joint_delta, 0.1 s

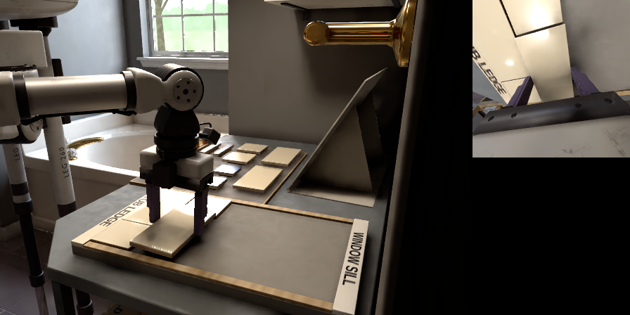R joints 51 102 -84 115 -74 92 -38, 659 58 49, -6 -1 -100, 97 22 -6, 76. Torso joints 534. Base. Camera 1070 -339 339, -56 77 -30, 81 58 0

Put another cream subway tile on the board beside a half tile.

R500497495504495496502490 B500500500
